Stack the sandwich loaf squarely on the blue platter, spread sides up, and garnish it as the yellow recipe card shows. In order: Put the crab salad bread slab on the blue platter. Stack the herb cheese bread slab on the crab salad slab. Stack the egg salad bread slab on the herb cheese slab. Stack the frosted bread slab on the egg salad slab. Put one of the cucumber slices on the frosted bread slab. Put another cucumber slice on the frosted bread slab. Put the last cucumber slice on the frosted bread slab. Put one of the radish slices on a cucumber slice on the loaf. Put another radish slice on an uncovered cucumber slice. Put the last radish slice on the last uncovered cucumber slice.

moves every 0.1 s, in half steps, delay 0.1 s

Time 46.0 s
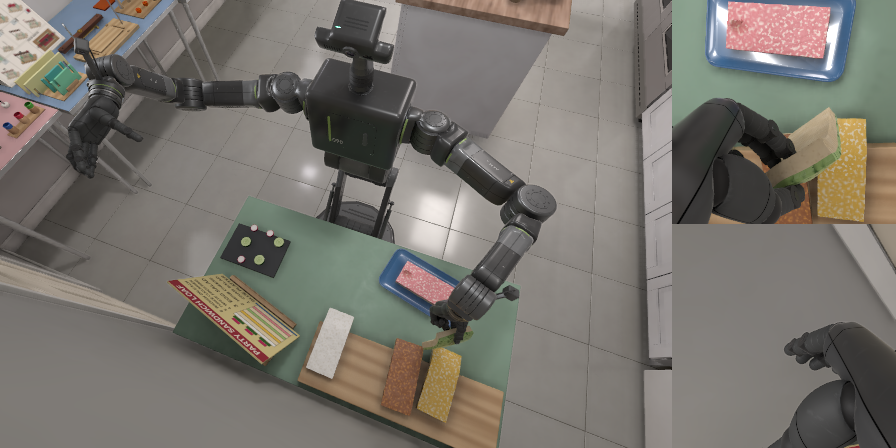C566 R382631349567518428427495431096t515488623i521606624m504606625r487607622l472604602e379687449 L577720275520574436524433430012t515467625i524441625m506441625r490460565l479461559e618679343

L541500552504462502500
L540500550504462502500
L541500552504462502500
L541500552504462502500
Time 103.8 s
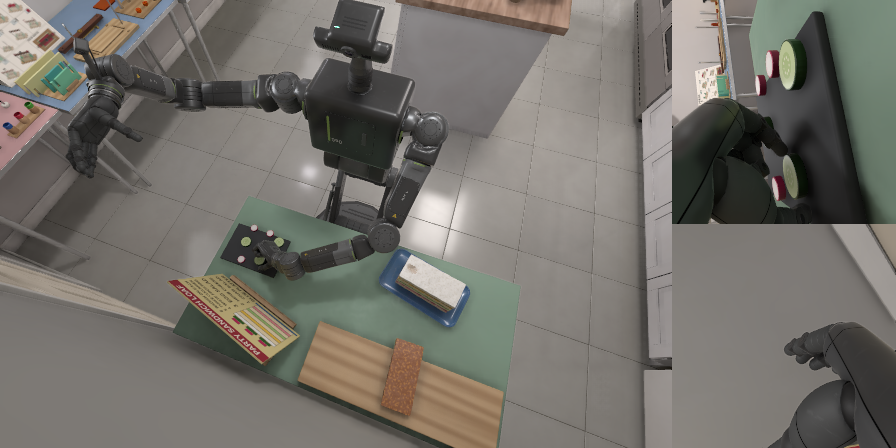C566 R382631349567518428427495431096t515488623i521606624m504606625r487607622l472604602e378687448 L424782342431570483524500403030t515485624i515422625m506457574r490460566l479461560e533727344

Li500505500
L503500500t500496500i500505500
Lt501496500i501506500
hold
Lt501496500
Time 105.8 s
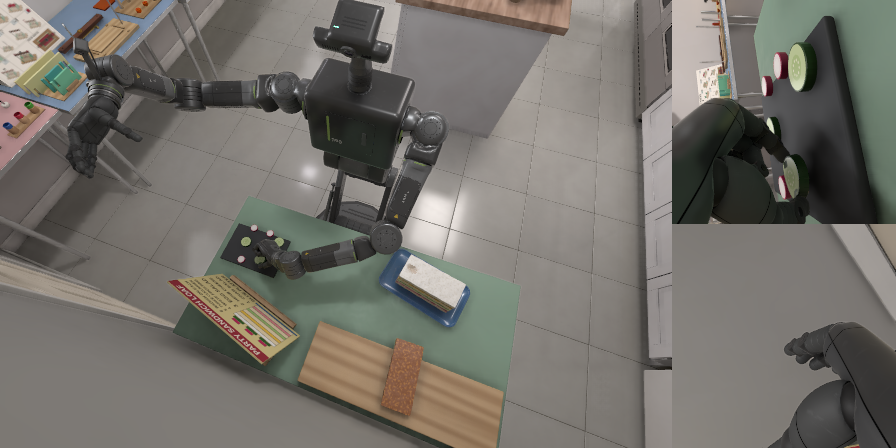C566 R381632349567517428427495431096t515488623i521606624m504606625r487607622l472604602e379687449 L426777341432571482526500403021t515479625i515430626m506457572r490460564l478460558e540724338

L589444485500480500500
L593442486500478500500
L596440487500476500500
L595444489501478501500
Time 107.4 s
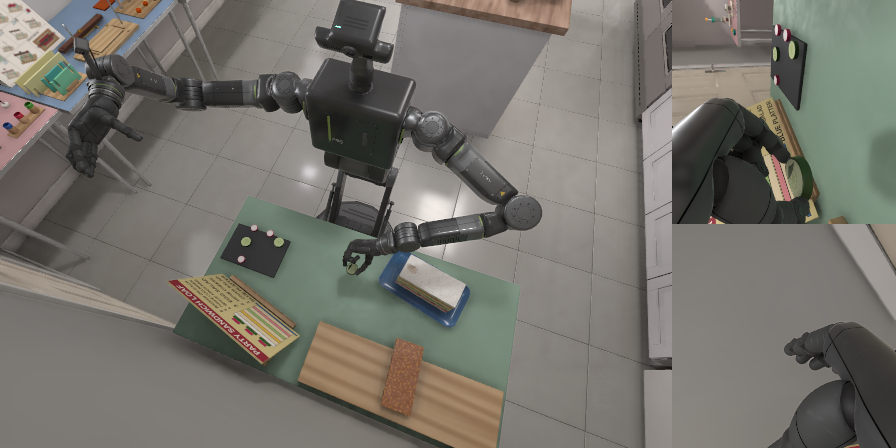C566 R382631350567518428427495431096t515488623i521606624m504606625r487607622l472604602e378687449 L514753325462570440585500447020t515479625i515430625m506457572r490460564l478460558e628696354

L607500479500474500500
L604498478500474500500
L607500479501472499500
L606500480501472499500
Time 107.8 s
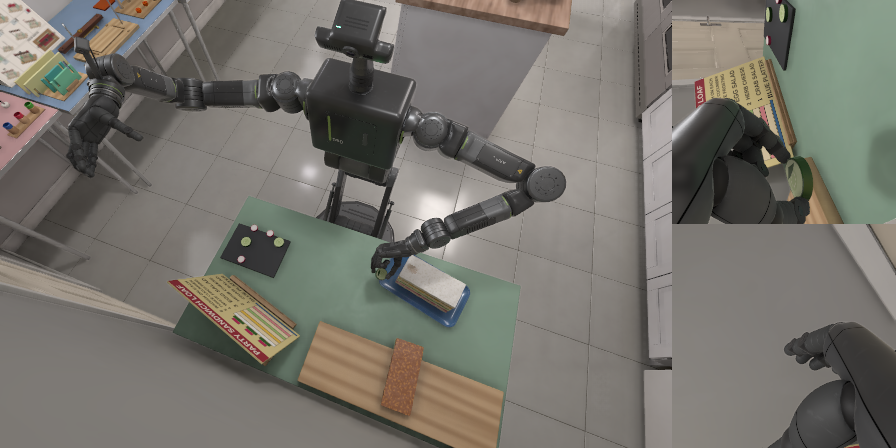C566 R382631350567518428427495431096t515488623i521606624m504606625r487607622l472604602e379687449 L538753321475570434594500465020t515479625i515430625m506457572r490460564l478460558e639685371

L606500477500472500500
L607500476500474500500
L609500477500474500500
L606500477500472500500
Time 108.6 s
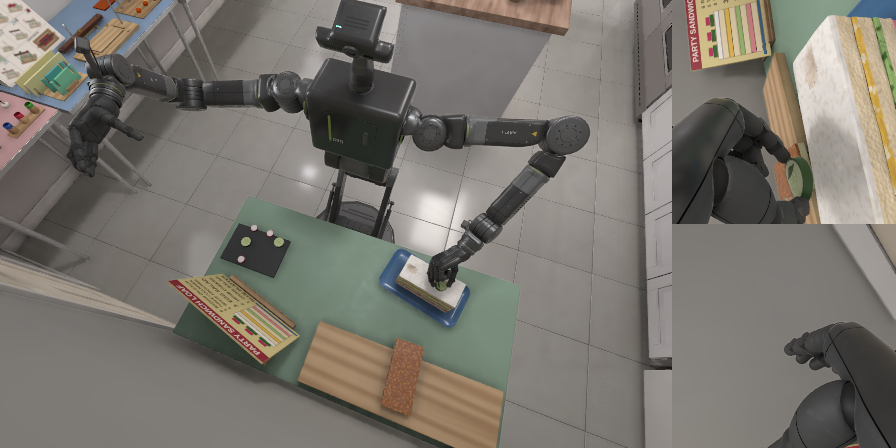C566 R382631350567518428427495431096t515488623i521606624m504606625r487607622l472604602e379687449 L585754312502571429600501504020t515479625i515430625m506457572r490460564l478460558e643666389

L525526491500494500500
L507524496
L499514499
hold
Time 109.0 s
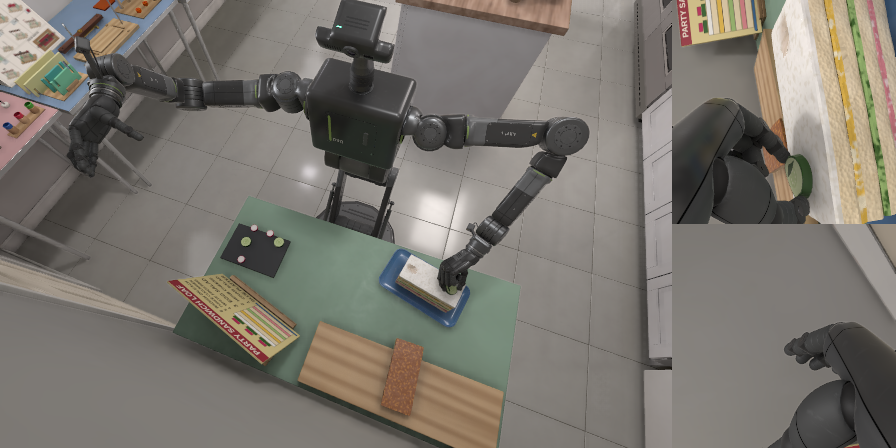C566 R382631350567518428427495431096t515488623i521606624m504606625r487607622l472604602e379687449 L589760311505571429600501508020t515479625i515430625m506457572r490460564l478460558e644669388

hold
hold
hold
L499500499
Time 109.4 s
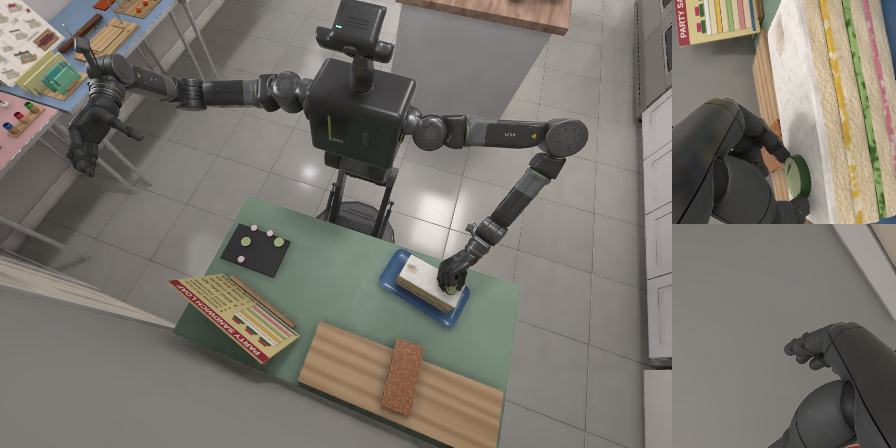C566 R382631350567518428427495431096t515488623i521606624m504606625r487607622l472604602e379687449 L589760311505571430600500508020t515479625i515430625m506457572r490460564l478460558e644669388

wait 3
Lt500499500i500501500m500499501
Lt500502500i500496500m500499502r500500501l500500501
Lt500504500i500493500m500500502r500500502
Li500494500m500500502
Ll501500501
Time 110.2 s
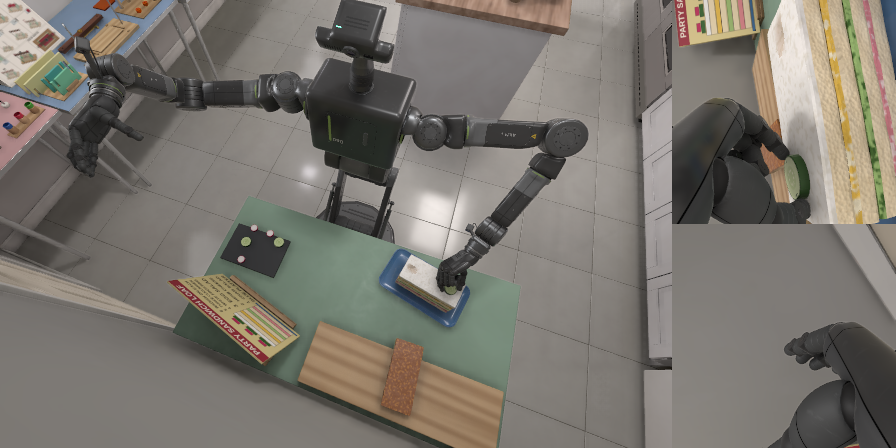C566 R382631350567518428427495431096t515488623i521606624m504606625r487607622l472604602e379687449 L589760311505571430600500508028t515483625i515423625m506456574r490460566l478460559e644669388

hold
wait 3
L496480498t501502500i500499500
L492460500500502500500
L474446507500508500500t500501500
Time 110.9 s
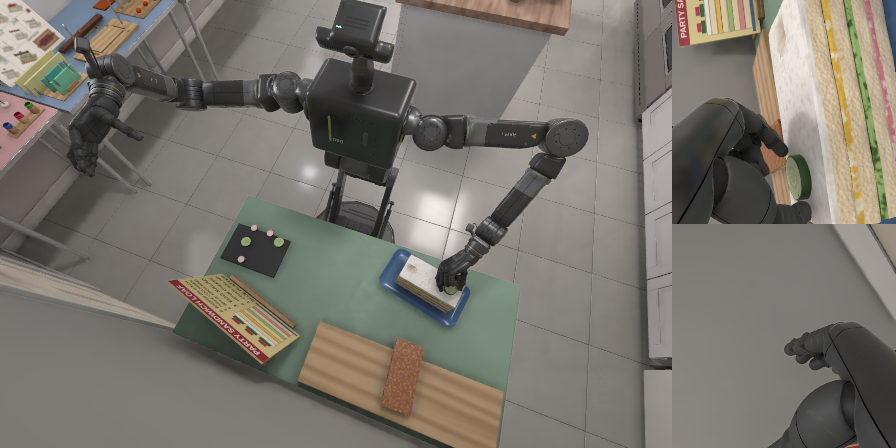C566 R382631350567518428427495431096t515488623i521606624m504606625r487607622l472604602e379687449 L588757311505571429600501508029t515484625i515422625m506456574r490460566l479460559e643666389

L451442514500514500500
L425460522500522500500
L405484526500526500500
L398498527500528500500
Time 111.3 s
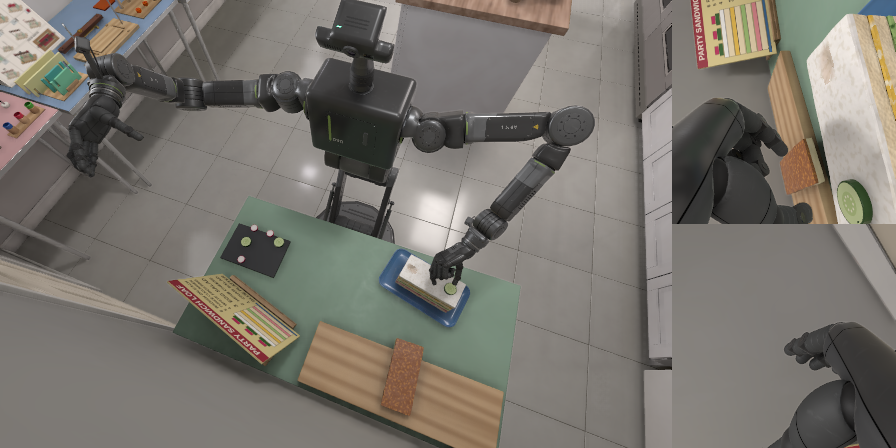C566 R382631350567517428427495431096t515488623i521606624m504606625r487607622l472604602e379687449 L576747315496571429600500495030t515484625i515422625m506456574r490460566l479460559e642661387

L398498527500530500500
L402500529500530500500
L399500529500530500500e489538443
L405500526501528501500
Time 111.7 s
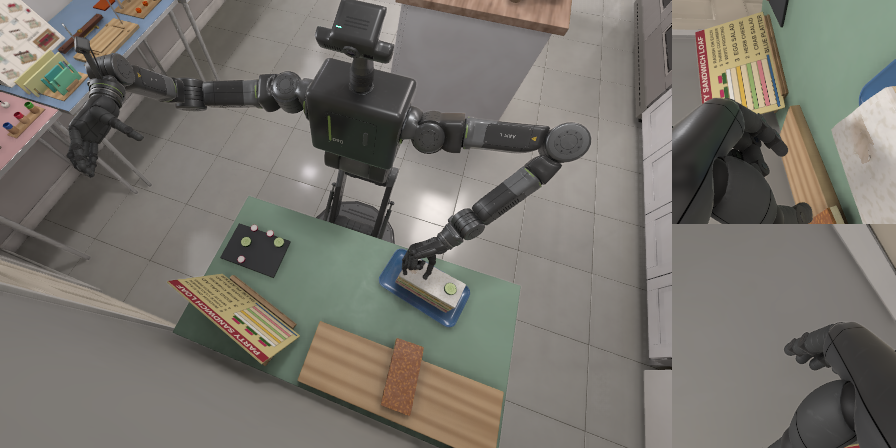C566 R382631350567518428427495431096t515488623i521606624m504606625r487607622l472604602e379687449 L553747321481571432596500473030t515484625i515422625m506456574r490460566l479460559e640670376

L409500525501526501500
L412500525499524501500e498644489
L407498528499528501500e478686493
L401496527499530501500e450674478
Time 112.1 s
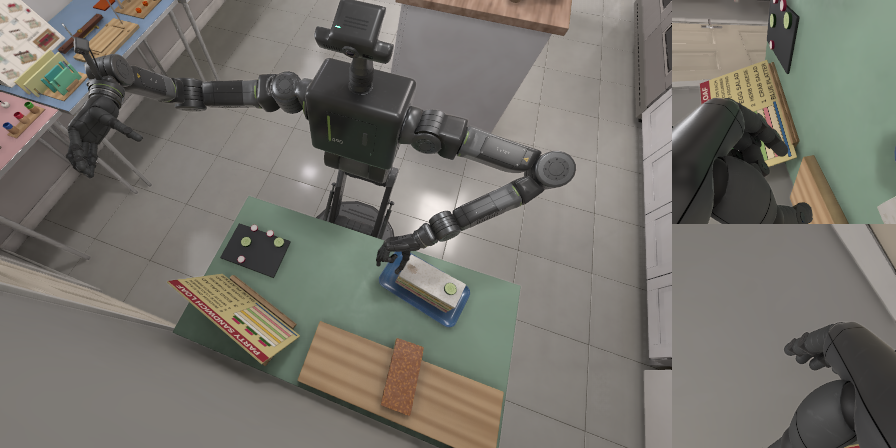C566 R382631350567518428427495431096t515488623i521606624m504606625r487607622l472604602e378687449 L530748327467570437588500453030t515484625i515422625m506456574r490460566l479460559e638698371

L395496530501530501500
L395496527500530500500
L395498527500530500500
L397500526500530500500
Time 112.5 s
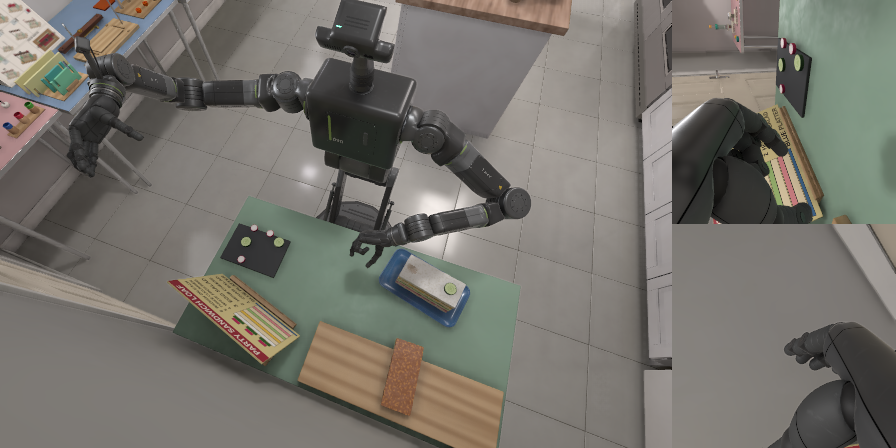C566 R382631350567518428427495431096t515488623i521606624m504606625r487607622l472604602e379687449 L510747333455570445577500436030t515484625i515422625m506456574r490460566l479460559e619725361

L397498529500530500500
L399498529501530501500
L399498529501530501500
L398498527500530500500e390516456
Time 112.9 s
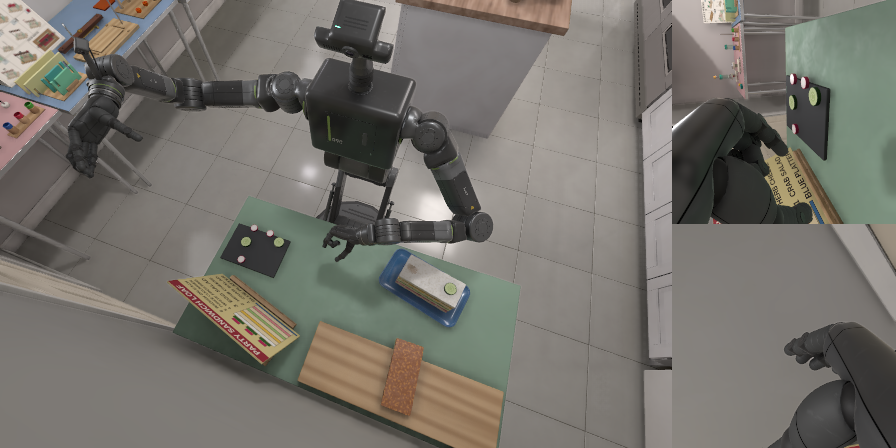C566 R382631350567518428427495431096t515488623i521606624m504606625r487607622l472604602e379687449 L486747339444570457561500421030t515484625i515422625m506456574r490460566l479460559e595736351

L399496529500528500500e393504459
L398496527501530501500e393494462
L401498527501530501500
L402498526500528500500
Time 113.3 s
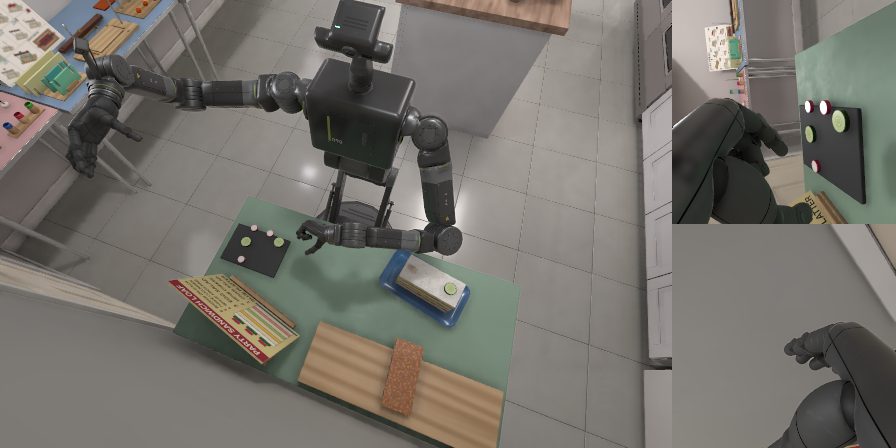C566 R382631349567518428427495431096t515488623i521606624m504606625r487607622l472604602e379687449 L463747345436571471542500409030t515484625i515422625m506456574r490460566l479460559e571736343

L401498527500528500500
L399498529499530501500
L397496529499530501500
L400500526500528500500
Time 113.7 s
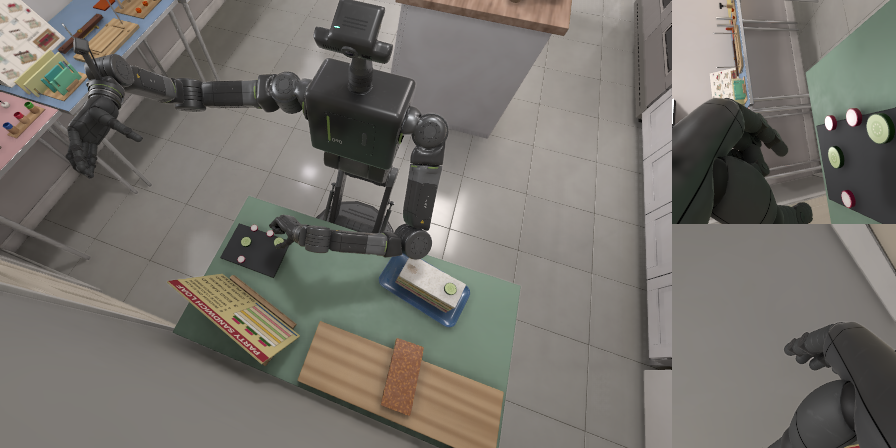C566 R382632349567518428427495431096t515488623i521606624m504606625r487607622l472604602e379687449 L440747352431571485520500402030t515484625i515422625m506456574r490460566l479460559e546731342

L402512526501528501500e387460518
L411532527501526501500e397452517
L425558522499522501500e410452522
L447582513499514501500e428466527
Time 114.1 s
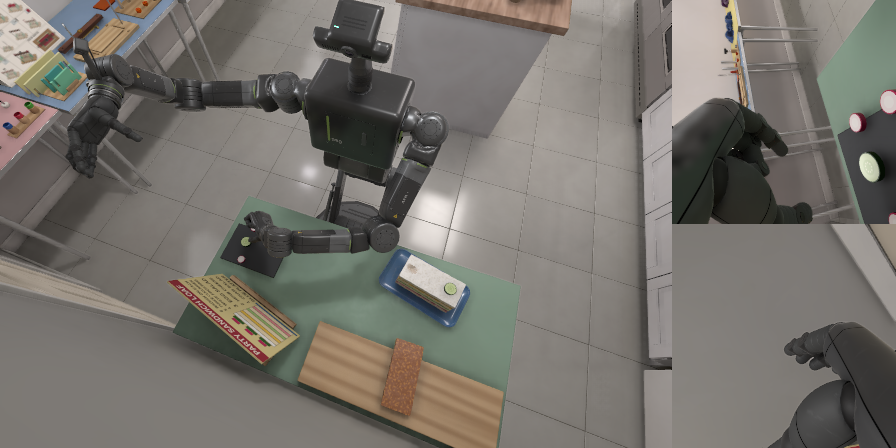C566 R382632349567518428427495431096t515488623i521606624m504606625r487607622l472604602e378687448 L419752358429571501500501400030t515484625i515422625m506456574r490460566l479460559e524722346

L468594507500508500500e446480533
L486588502500504500500e454494533
L496564501499502501500e469500528
L499538501e478498520
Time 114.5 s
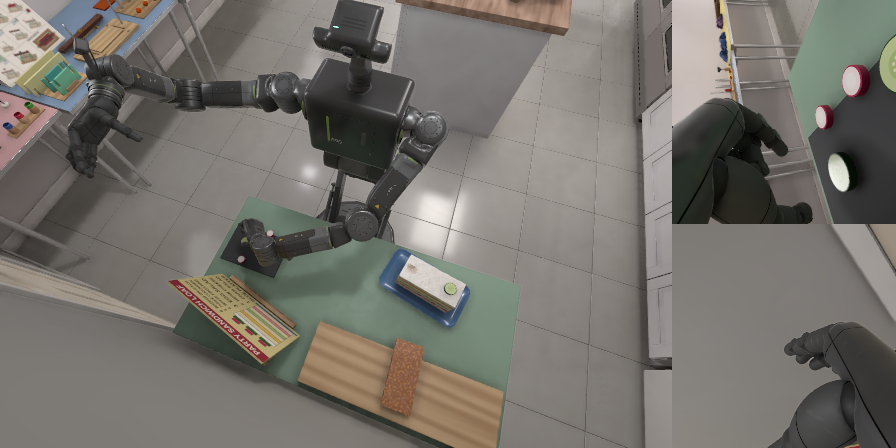C566 R382632349567518428427495431096t515488623i521606624m504606625r487607622l472604602e378687448 L412771360429571505493500400030t515484625i515422625m506456574r490460566l479460559e514720352

L501514501
hold
hold
hold
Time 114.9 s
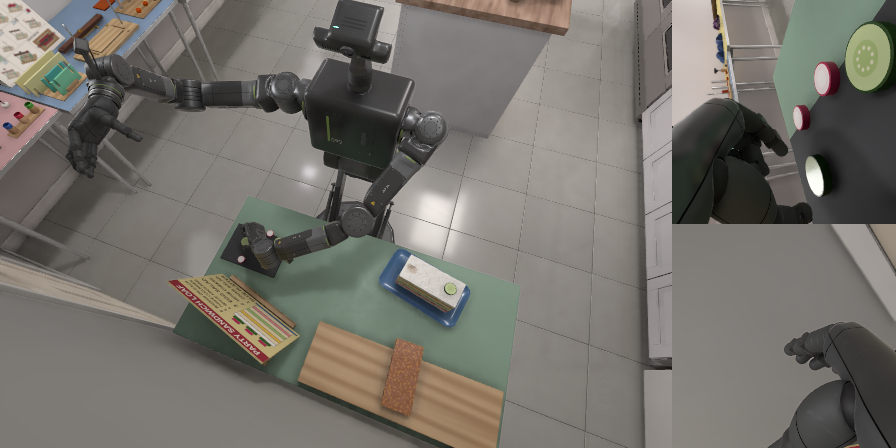C566 R382631349567518428427495431096t515488623i521606624m504606625r487607622l472604602e378687448 L412775360429571505493500400030t515484625i515422625m506456574r490460566l479460559e513720353

hold
hold
L504496502
L506496503
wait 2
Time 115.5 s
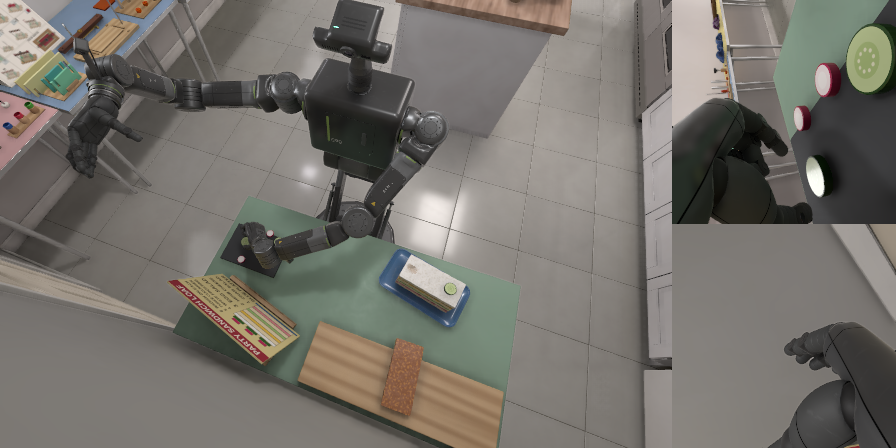C566 R382631349567518428427495431096t515488623i521606624m504606625r487607622l472604602e378687448 L412775360429571505493500400030t515484625i515422625m506456574r490460566l479460559e514720352

hold
L497508503
L490516504e467488527
L491510502e471486521
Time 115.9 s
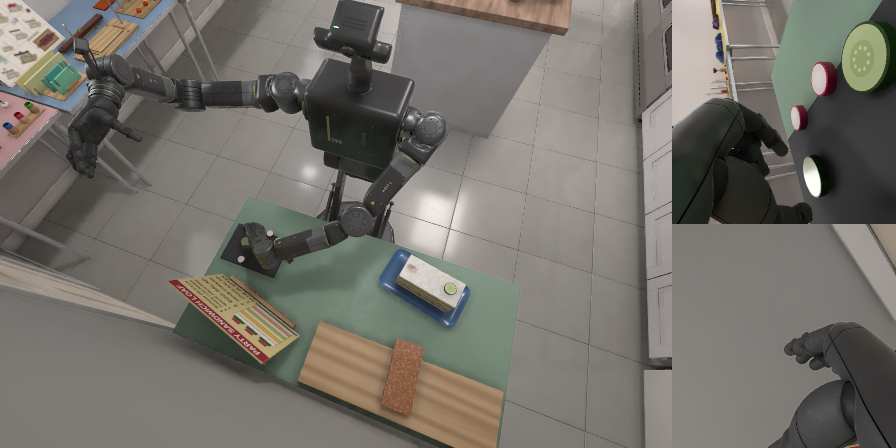C566 R382632349567518428427495431096t515488623i521606624m504606625r487607622l472604602e378687448 L411777360429571505493500400030t515484625i515422625m506456574r490460566l479460559e511719355

hold
hold
R506496500
hold
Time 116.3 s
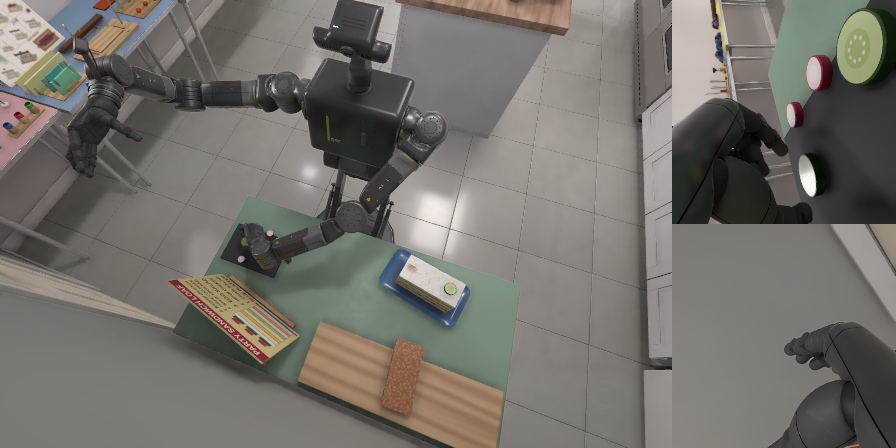C566 R382631349567518428427495431096t515488623i521606624m504606625r487607622l472604602e378687448 L410777360429571505493500400030t515484625i515422625m506456574r490460566l479460559e510718355

hold
hold
L506498500 B500499500
L510498499 B500497500
L514498498 B500494500
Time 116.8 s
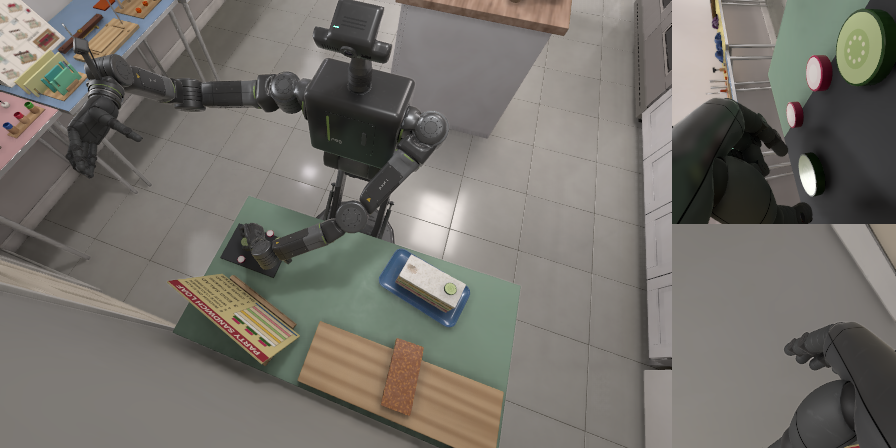C566 R381631349567518428427495431096t515488623i521606624m504606625r487607622l472604602e378687449 L410777360429571505493500400030t515484625i515422625m506456574r490460566l479460559e510718355

L517498498 B500492500
L520498495 B500490500
L523498493 B500488500
L527498491 B500487500
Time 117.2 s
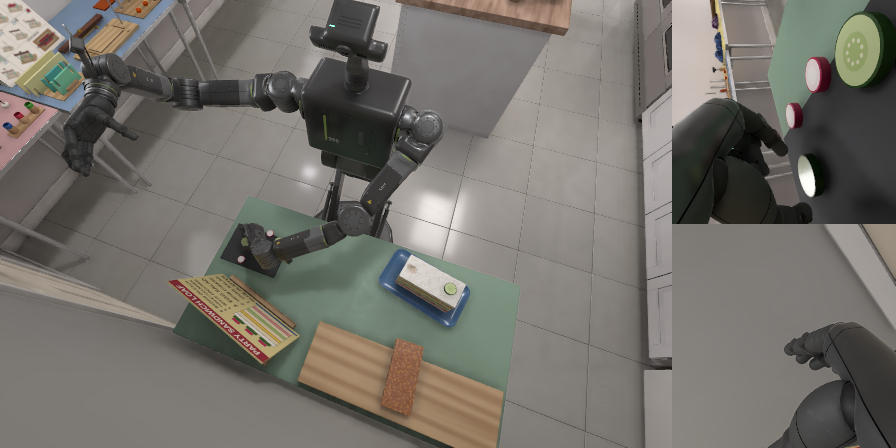C566 R378631351567518428427495431096t515488623i521606624m504606625r487607622l472604602e374687450 L410777360429571505493500400030t515484625i515422625m506456574r490460566l479460559e511720352

L530498492 B500486500
L532496490 B500485500
L532496490 B500485500
L530498492 B500485500
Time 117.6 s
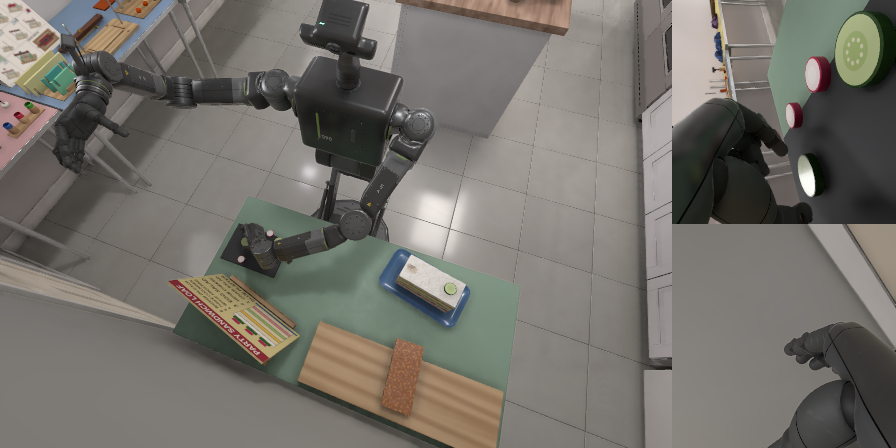C566 R372631353567518428427495431096t515488623i521606624m504606625r487607622l472604602e368687452 L410777360429571505493500400030t515484625i515422625m506456574r490460566l479460559e513721350

L532498490 B500485499
L530498489 B500485499
L527498491 B500486500
L526498493 B500487500
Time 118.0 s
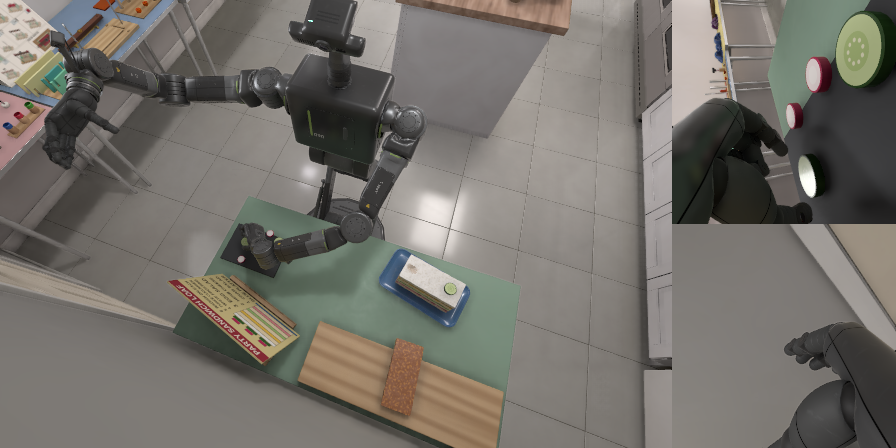C566 R366631356567518428427495431096t515488623i521606624m504606625r487607622l472604602e362687455 L410777360429571505493500400030t515484625i515422625m506456574r490460566l479460559e513722348

L523498493 B500488500
L520496495 B500490500
L517496495 B500492500
L513498496 B500495500
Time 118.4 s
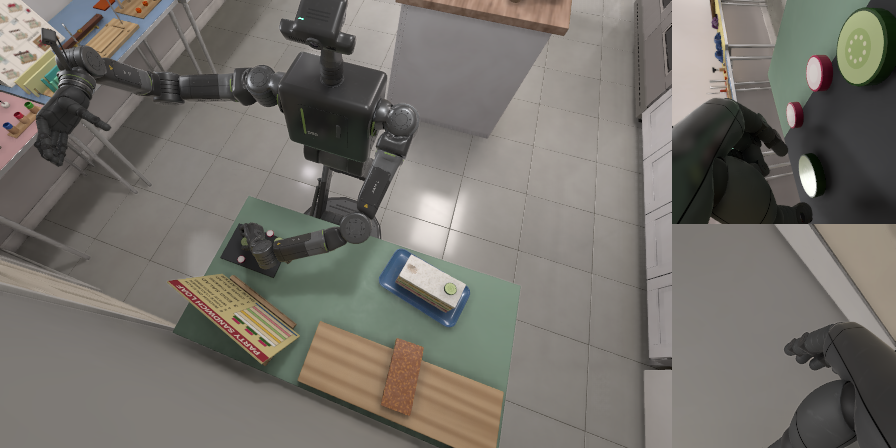C566 R361632357567518428427495431096t515488623i521606624m504606625r487607622l472604602e358687456 L410777360429571505493500400030t515484625i515422625m506456574r490460566l479460559e513722348

B500497500
hold
L504496502
hold
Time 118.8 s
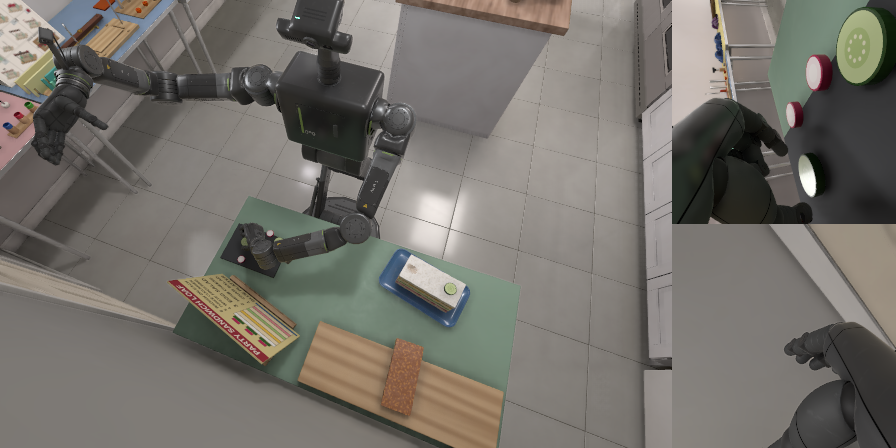C566 R360631358567518428427495431096t515488623i521606624m504606625r487607622l472604602e357687457 L410777360429571505493500400030t515484625i515422625m506456574r490460566l479460559e513722348

hold
hold
L497508503
L491518502
